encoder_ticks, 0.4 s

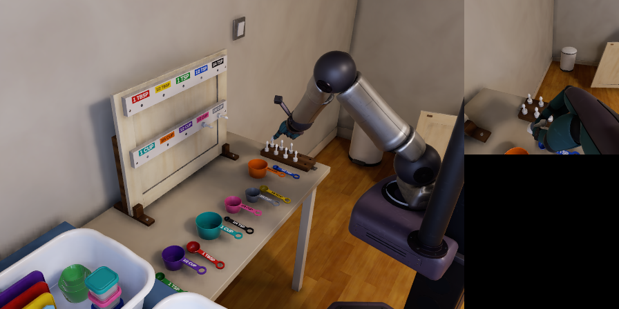R joints -41 46 -50 115 47 -6 56, 595 -79 166, 60 12 -79, 19 -98 -1, 0, tips 15 38 124, 16 54 125, 6 45 63, -10 42 56, -22 42 51. Torso joints 651. Base. Camera -231 987 904, 60 -60 -52, -70 -71 1
1580,2567,1476,3355,2583,1985,2687,0,15,38,124,16,54,125,6,45,63,-10,42,56,-22,42,51,651,0,0,2048

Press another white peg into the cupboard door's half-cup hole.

1375,2626,1479,3370,2799,1817,2775,0,16,48,121,18,45,122,6,45,63,-10,44,55,-21,42,51,651,0,0,2048
